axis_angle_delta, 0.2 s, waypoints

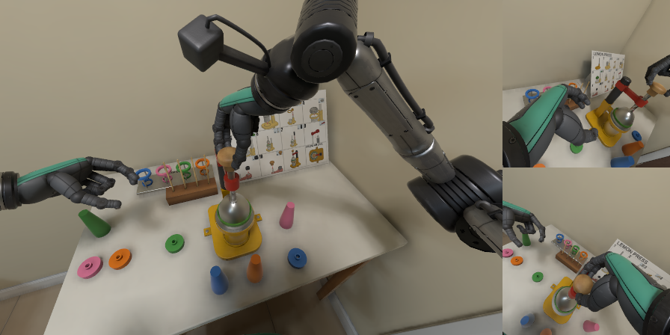R 412 9 317, -8 20 -98, 91 41 1, 36, tips 15 20 124, 24 71 126, 6 71 126, -10 43 56, -22 41 51. L 407 229 239, -9 -83 -55, -99 10 2, 50, tips 15 -14 124, 24 -79 125, 6 -79 125, -10 -40 66, -21 -39 59. Base. Camera 150 -7 525, 73 -7 -68, -8 -100 1

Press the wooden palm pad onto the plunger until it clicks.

right position: 0.0 0.0 0.0; gripper: 3.9; thumb: 0.0 -0.2 0.0; index: 0.0 0.3 0.0; middle: 0.0 0.3 0.0; ring: 0.0 0.0 0.0; little: 0.0 0.0 0.1
left position: 0.0 0.0 0.0; gripper: 4.9; thumb: 0.0 -0.1 0.0; index: 0.0 0.0 0.0; middle: 0.0 0.0 0.0; ring: 0.0 0.0 -0.1; little: 0.0 -0.1 0.0
base: 0.0 0.0 0.0
